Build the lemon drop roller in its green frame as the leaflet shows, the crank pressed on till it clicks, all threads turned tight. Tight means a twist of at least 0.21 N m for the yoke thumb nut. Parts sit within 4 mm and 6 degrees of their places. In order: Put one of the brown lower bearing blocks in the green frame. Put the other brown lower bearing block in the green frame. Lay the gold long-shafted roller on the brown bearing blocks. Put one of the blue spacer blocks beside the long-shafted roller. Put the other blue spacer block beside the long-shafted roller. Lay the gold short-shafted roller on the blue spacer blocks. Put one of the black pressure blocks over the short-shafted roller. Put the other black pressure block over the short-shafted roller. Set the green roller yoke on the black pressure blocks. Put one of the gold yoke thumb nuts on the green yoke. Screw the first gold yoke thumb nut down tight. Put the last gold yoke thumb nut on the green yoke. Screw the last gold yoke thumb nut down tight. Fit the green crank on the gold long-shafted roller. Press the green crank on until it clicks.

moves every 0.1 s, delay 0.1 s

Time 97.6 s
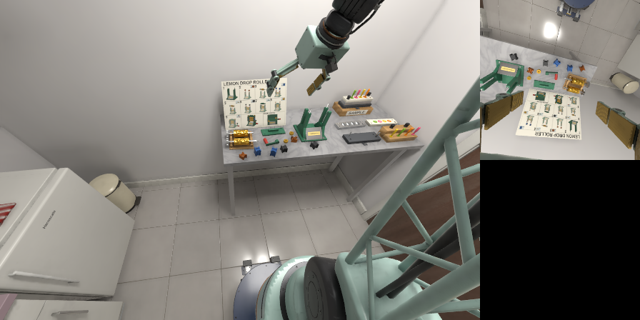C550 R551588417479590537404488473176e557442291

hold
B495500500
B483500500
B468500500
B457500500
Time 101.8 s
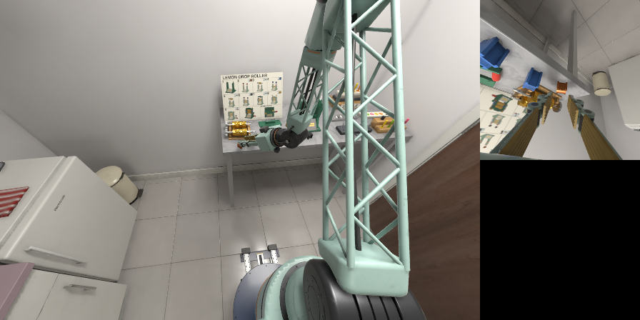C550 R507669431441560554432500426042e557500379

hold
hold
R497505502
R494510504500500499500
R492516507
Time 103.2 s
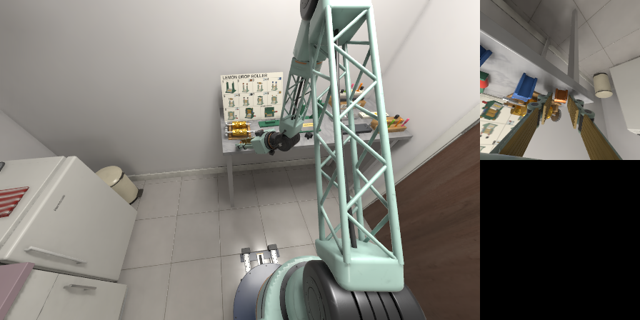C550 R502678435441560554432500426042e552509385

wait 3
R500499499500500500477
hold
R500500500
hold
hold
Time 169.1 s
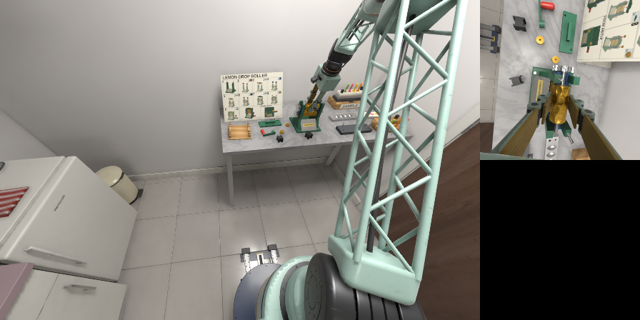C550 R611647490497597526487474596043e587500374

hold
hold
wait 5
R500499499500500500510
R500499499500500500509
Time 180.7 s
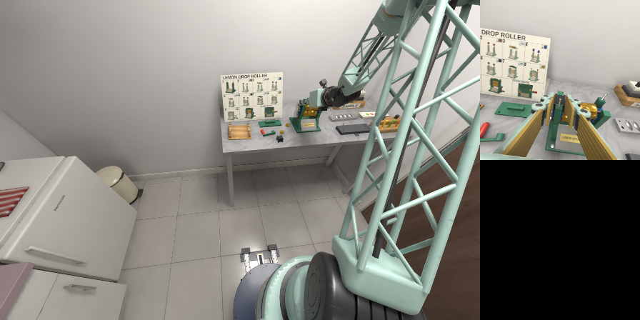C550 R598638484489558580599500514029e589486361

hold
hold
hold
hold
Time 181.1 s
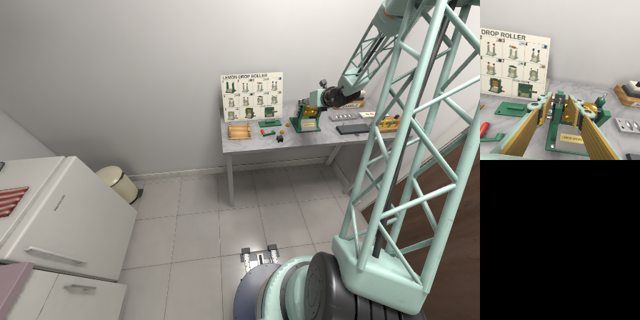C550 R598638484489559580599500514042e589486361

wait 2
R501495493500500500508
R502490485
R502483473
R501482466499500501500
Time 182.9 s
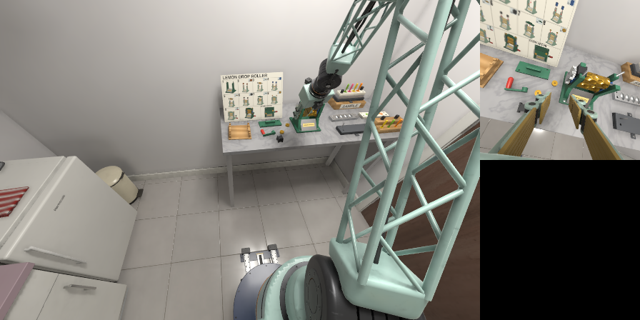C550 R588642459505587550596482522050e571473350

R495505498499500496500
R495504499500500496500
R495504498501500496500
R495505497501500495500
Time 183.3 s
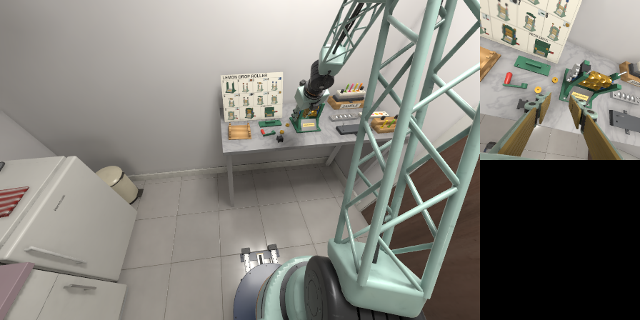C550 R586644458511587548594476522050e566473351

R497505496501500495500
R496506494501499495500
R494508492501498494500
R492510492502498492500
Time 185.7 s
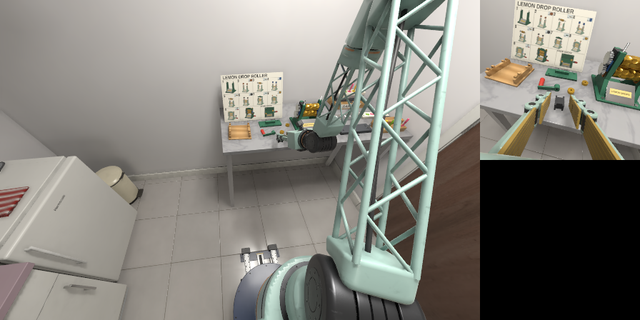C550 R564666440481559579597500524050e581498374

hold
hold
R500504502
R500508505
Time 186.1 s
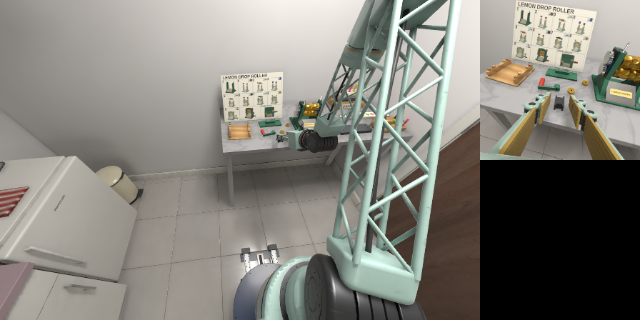C550 R565666440480559578597500524050e581498374

R499514508
R499516509500499500500
R498514508
R499509505
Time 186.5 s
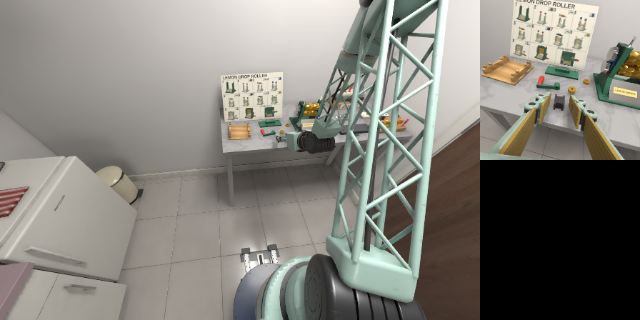C550 R564672443480559578597500525050e582504378

R499504502
hold
hold
hold
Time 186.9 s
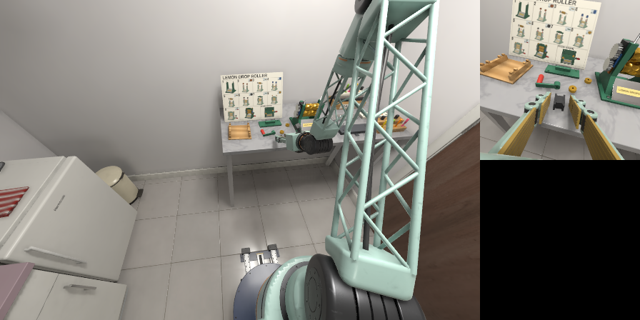C550 R564673444480559578597500525050e582505379

R500500500500500500469
hold
hold
hold
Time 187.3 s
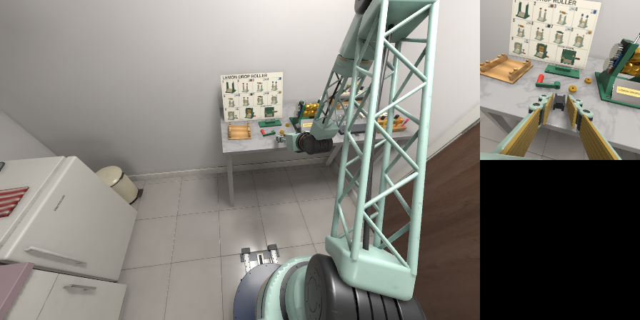C550 R564673444480559578597500525029e581505379

hold
hold
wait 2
R500494500
R502487501
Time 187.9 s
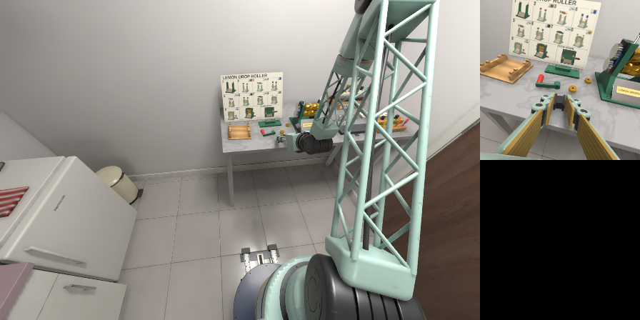C550 R564673444480559578597500525029e581505379

R510478503500501501500
R519472506499501503500
R529469509499502504500
R537469512500503504500
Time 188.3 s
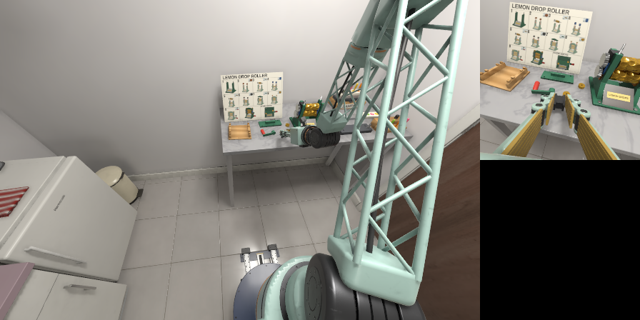C549 R571661447479559578597504523029e586494369

R540470514501503504500
R540470515501503503500
R539471518502503501500
R538472521502504500500
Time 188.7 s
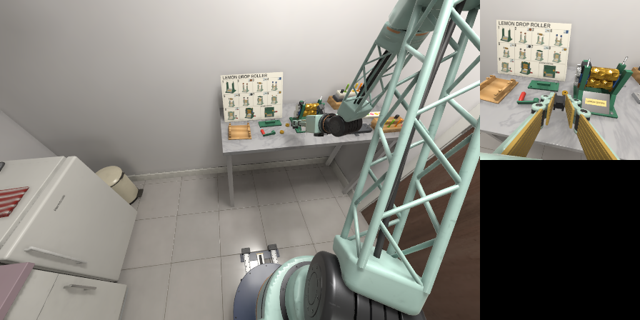C549 R589649454479557579598508520029e595486358

R536473524501503500500
R535474526
R535476528500502499500
R535477530501502498500
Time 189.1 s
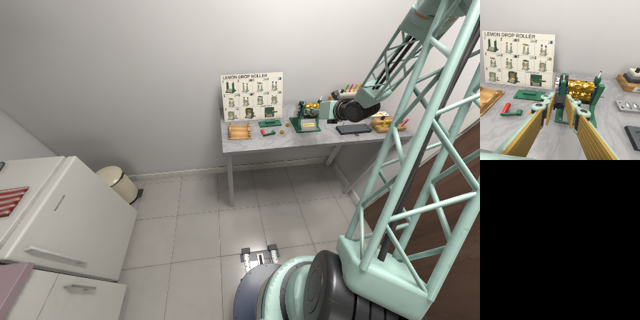C550 R602639463481557580598508518029e598483353

R534477532501502497500
R533478532501502496500
R532478531501503496500
R530479529501503496500
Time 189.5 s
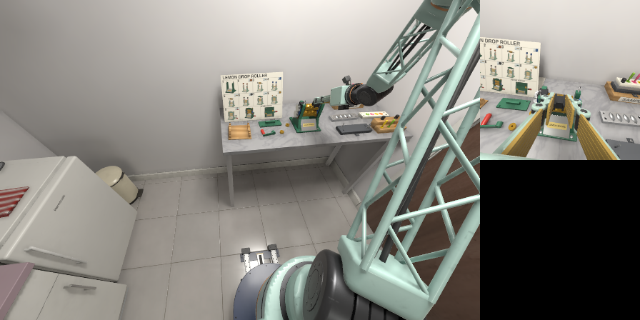C550 R619628479484558580599504516029e602482351

R525483525501503496500
R519486520501503497500
R512490514
R507495508501501498500
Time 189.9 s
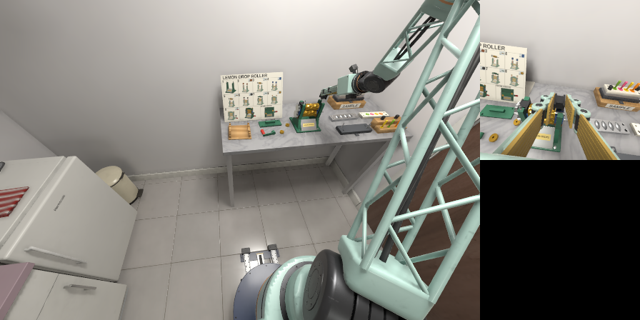C550 R628622488489559580599501514029e603483351

R503498504
hold
hold
hold
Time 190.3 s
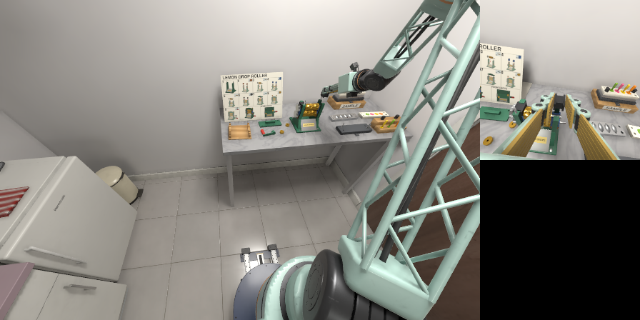C550 R629621489490559580599499513029e603483351

hold
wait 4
R500504500
R500508499499500501500
R499515499
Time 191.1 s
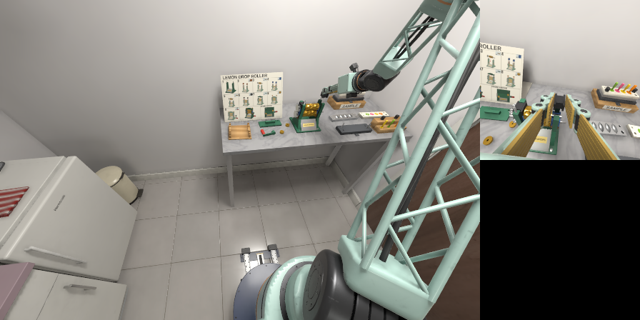C550 R628623488489559580599500513029e603484352

R499519499
R500519500
R500516500
R500518499
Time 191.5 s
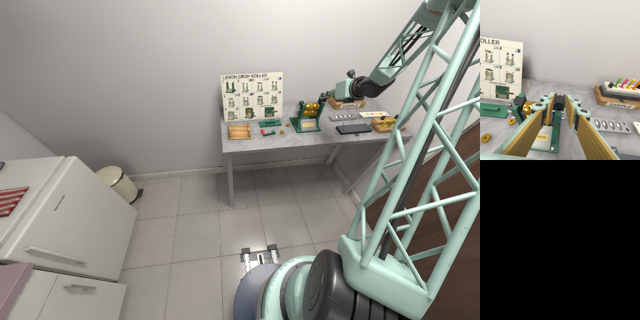C550 R628631488489559580599500513029e605488356

R500523500499500500500
R500519500
R500510500
hold
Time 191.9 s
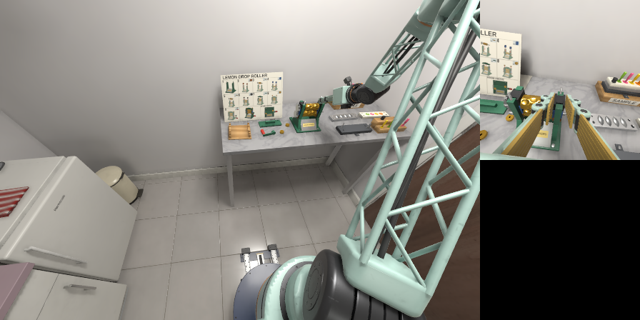C550 R628638488489559580599501513029e607492359

R500501500
hold
hold
R500501500500500500513
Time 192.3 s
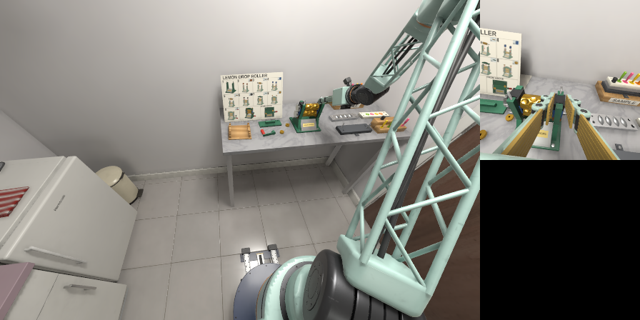C550 R628638488489559580599500513029e607492359

hold
hold
hold
hold
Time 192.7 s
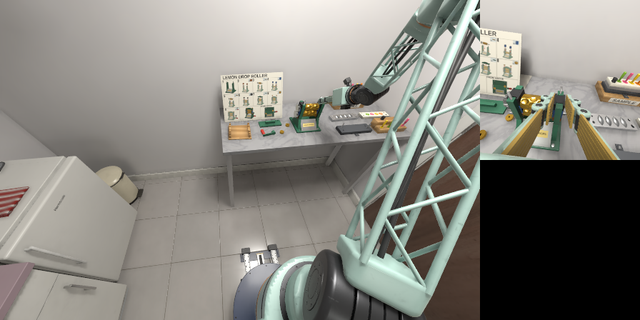C550 R628638488489559580599500513029e607492359

hold
hold
hold
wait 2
R501496494500500500540
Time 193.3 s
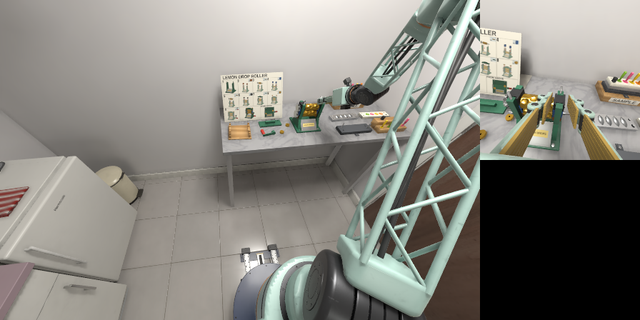C550 R628638488489559580599500513042e607492359

R502491486500500500540
R502483474500500500540
R500481466499500501533
R490488462499501502500
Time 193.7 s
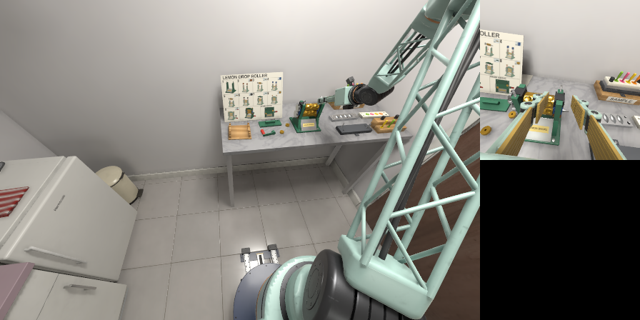C550 R629633480490559580599500513077e606485352

R478501463498501503500
R464513473497500504500
R457519484496498504500
R454523494497498503500
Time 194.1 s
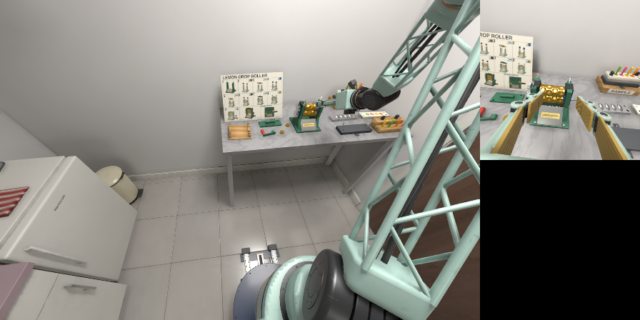C549 R621633467489560579599504511088e603480348

R453524499499499503500
R453524503
R454524506
R453524506499498501500
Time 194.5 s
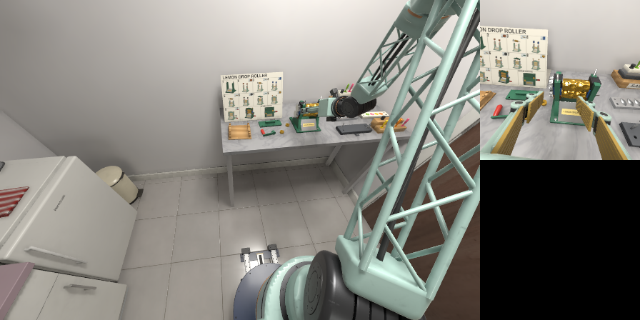C550 R598644466486561578599507512088e592485358

R454523506
R455522507500498500500
R455523508501498499500
R456523511501498498500
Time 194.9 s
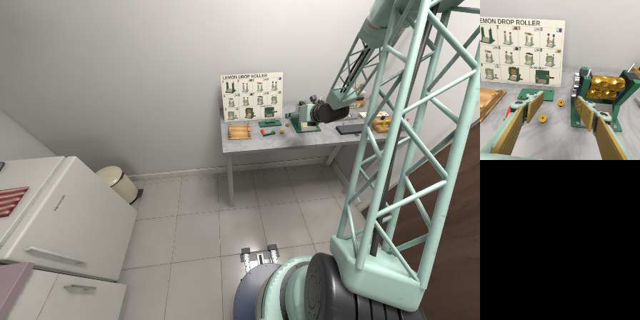C550 R578654469484561577599507514088e581492368

R457523515502499497500
R460521520502499498500
R465519523503499498500
R474515524503499498500
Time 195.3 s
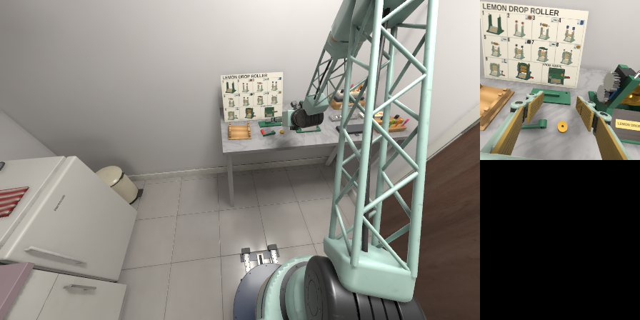C550 R562663475485560579599504515088e570499376

R481511521503499498500
R490506515503500499500
R495503509
R499501505
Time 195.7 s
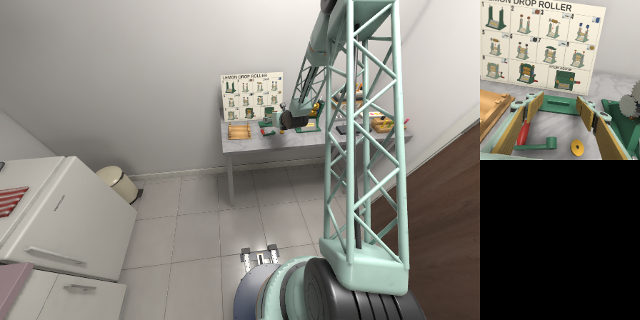C550 R553668484486557581599501516088e562506383

R500500502
hold
hold
hold
R500504502
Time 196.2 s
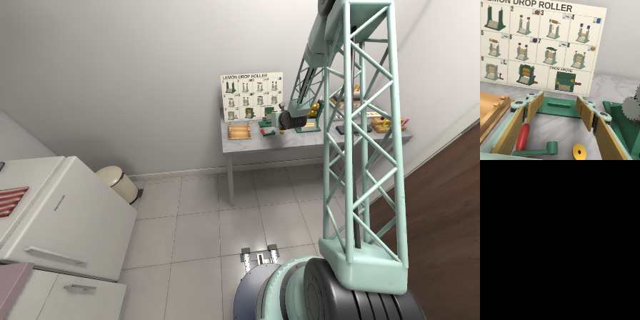C550 R553668485486557581599501516088e562507384

R500508505500500499500
R499514508
R498516510
R498514509
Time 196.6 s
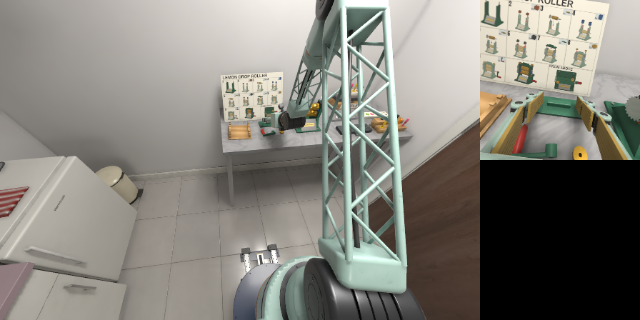C550 R552673488487557581599500516088e561512387

R499509505
R499503502
R500501501
hold
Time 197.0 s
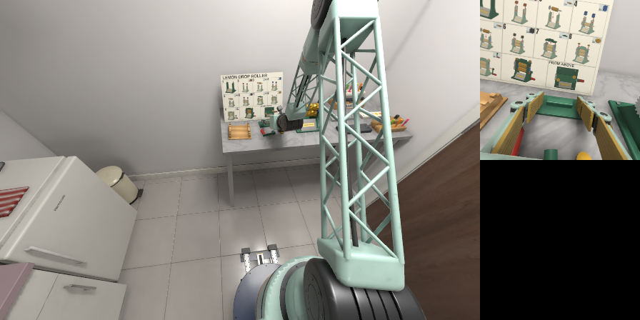C550 R552676490487557581599500516088e561515389

hold
R500500500500500500471
hold
hold
hold
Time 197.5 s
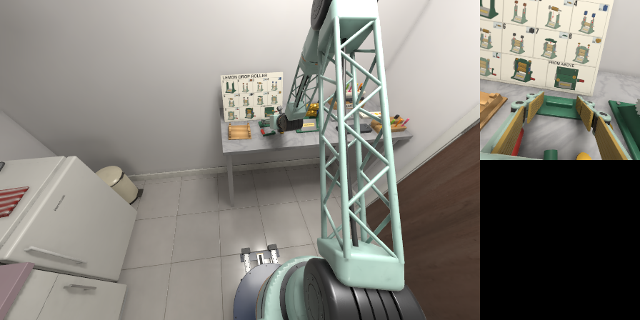C550 R552676490487557581599500516075e561515389

hold
hold
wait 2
R500494500
R500487500
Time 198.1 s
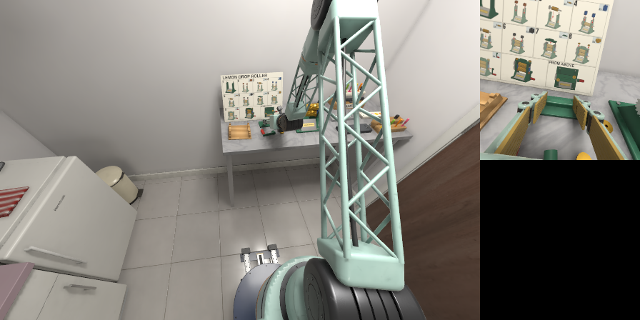C550 R552676490487557581599500516069e561514388

R502472500501499501500
R504460500
R508451498501498502500
R509447499503497502500
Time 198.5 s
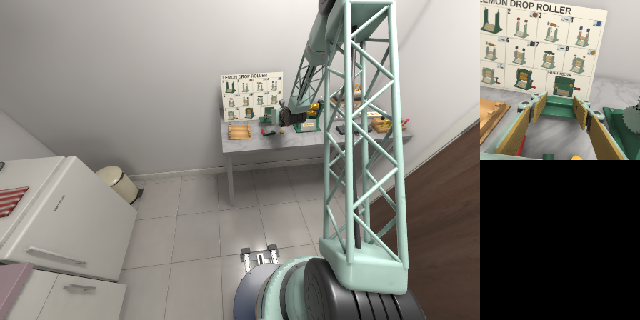C550 R554661490485557581598501518069e563503380

R511446499504497501500
R512447500504498501500
R517448500504499501500
R522452500
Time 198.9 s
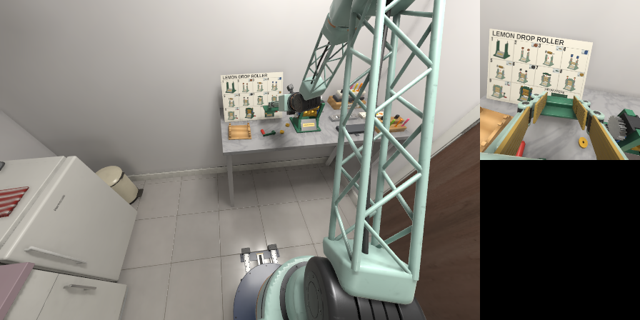C550 R559639489481554582598502521069e568488368

R531459500
R539466499
R546477499501501500500
R549485499501502500500
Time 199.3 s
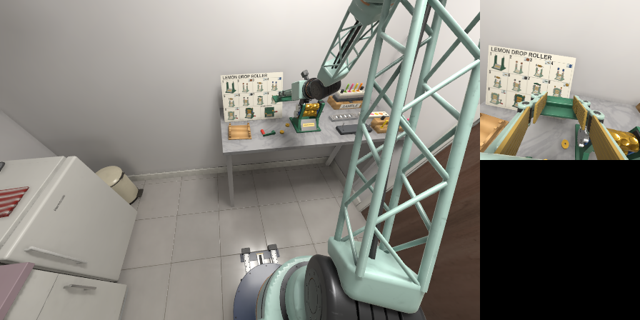C550 R575625489481553582598502521069e577480358

R551493499500503499500
R552497498499504499500
R550498499499504498500
R547499499499504498500
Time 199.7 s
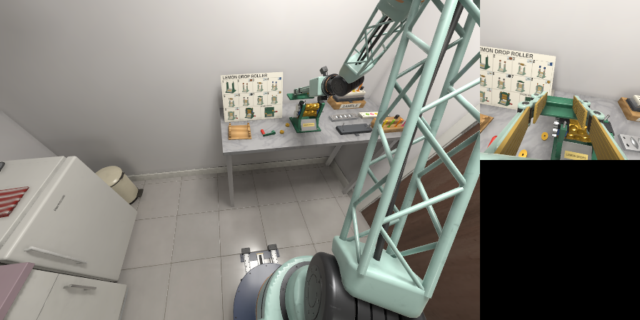C550 R597624489484555582598502518069e588481355

R540498499500504498500
R531498498500503499500
R521497499500502499500
R512497500500502499500
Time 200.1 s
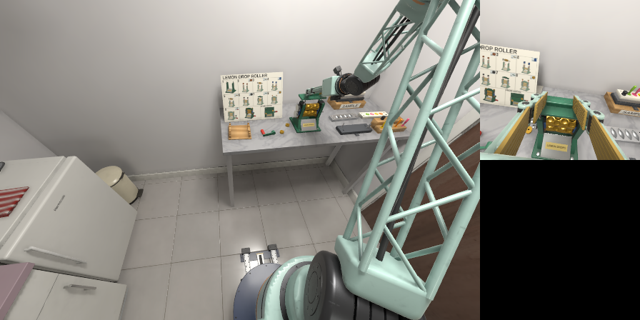C550 R611624489488557581599501515069e594482354

R505498500
hold
R500498499
hold
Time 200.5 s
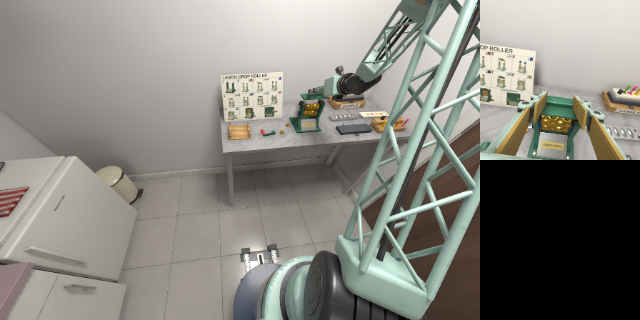C550 R613624489489557582599500513069e595482354

hold
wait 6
R500500499
R500503499
R500505500501500500500
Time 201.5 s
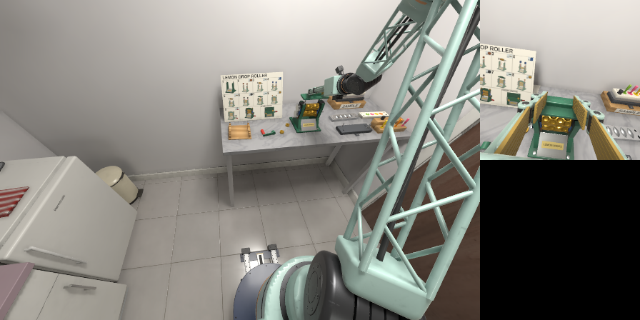C550 R613624489489557581599500513069e595482354

R500508500
R500513499
R500517499
R500513500
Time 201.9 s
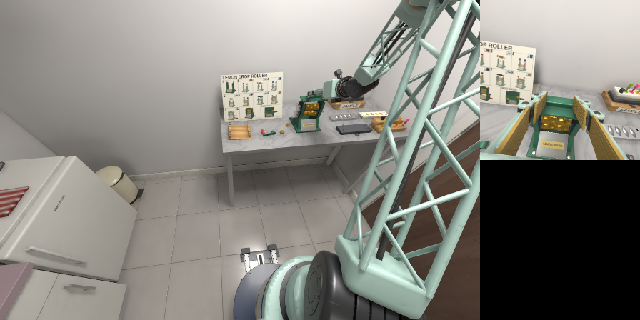C550 R613630489489556582599500513069e596486358

R500507499
hold
hold
hold
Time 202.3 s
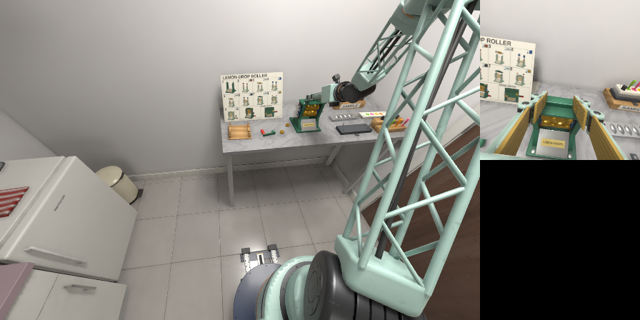C550 R613633489489556582599500513069e597487359

R500501500500500500510
R500501500500500500508
hold
hold
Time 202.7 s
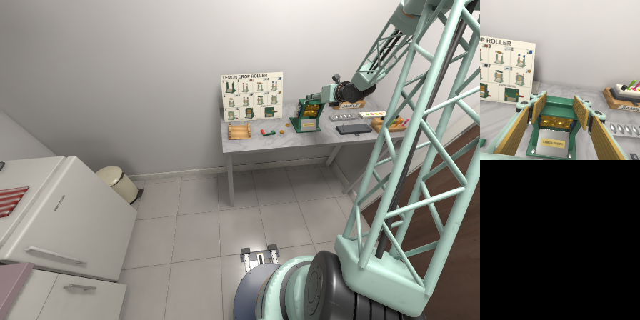C550 R613633489489556582599500513078e597487359

hold
hold
R500494495
R500488489
R498481481499500498500
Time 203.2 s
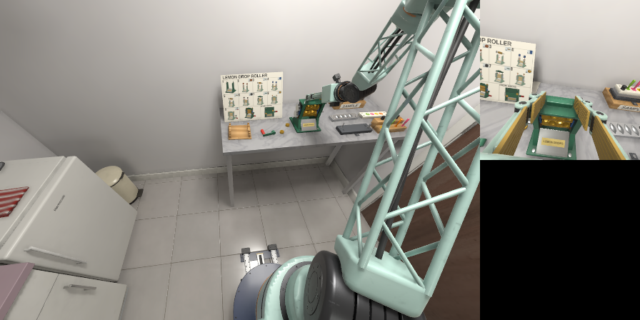C550 R613630487489556582599500513078e596485357

R494479477498499496500
R488485478496497491500
R485494483494496486500
R480501486492495485500
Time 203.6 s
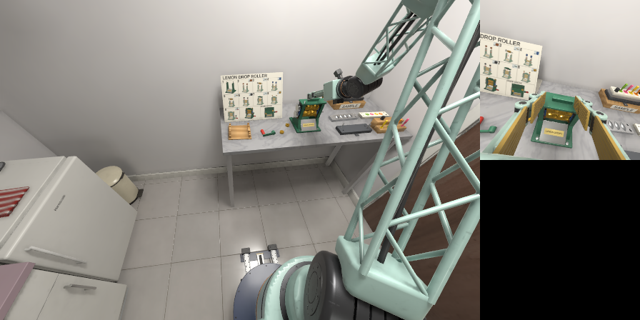C550 R609624478494561579598488517078e590476348

R478501485491494485500
R478501484490493485500
R477502484490492485500
R477504486490492486500
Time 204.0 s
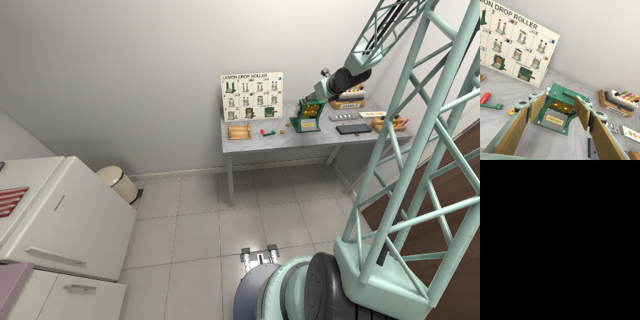C550 R599625471501570571590469529078e579470344

R478508488490492487500
R479512491489491488500
R479515492489491489500
R482517494488491489500
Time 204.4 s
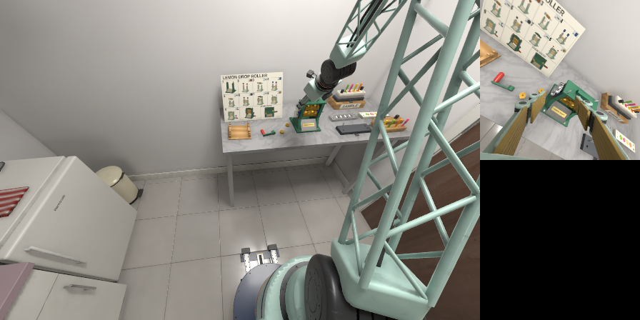C550 R591629466507579561579459546078e571469345

R485518496488490490500
R486518498488490490500
R487520498488490492500
R486522500488489493500
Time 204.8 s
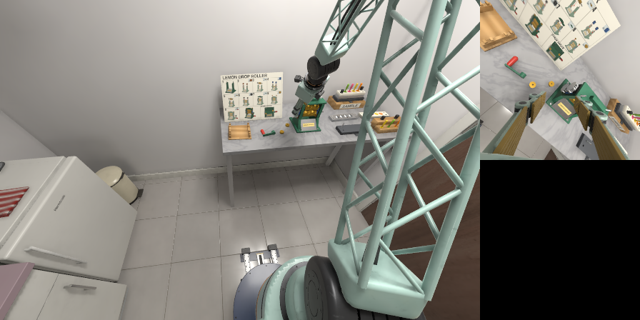C550 R585637465511587547564457564078e566472350

R488523501487489494500
R487525502487488495500
R488526503487488496500
R488527503487488497500
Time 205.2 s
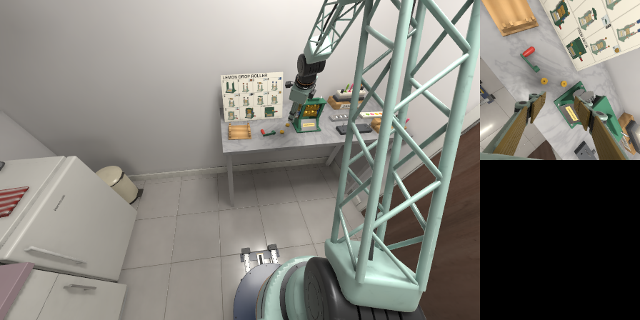C550 R580646466511593534549465580078e563478357

R487528504488488498500
R488528504488488500500
R488528503488487502500
R488527503489487503500
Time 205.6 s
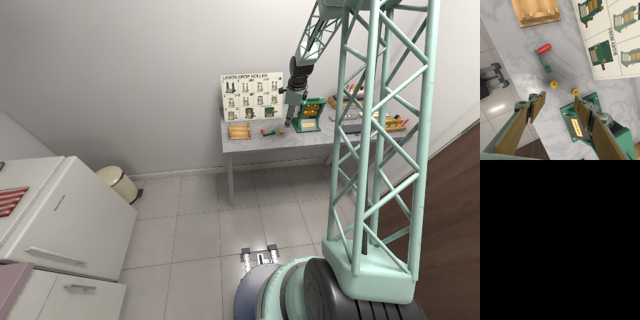C550 R574658467509598517533481593078e561489369

R489525503490488504500
R491521503492490504500
R493517503494492504500
R495510501497495503500
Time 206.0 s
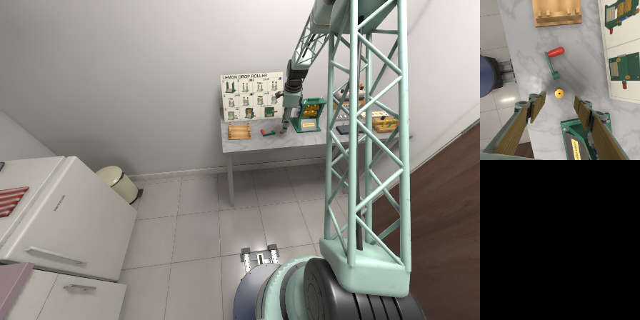C550 R569669468502600502515498599078e562504381

R498506501498498502500
R499503500499499501500
hold
hold
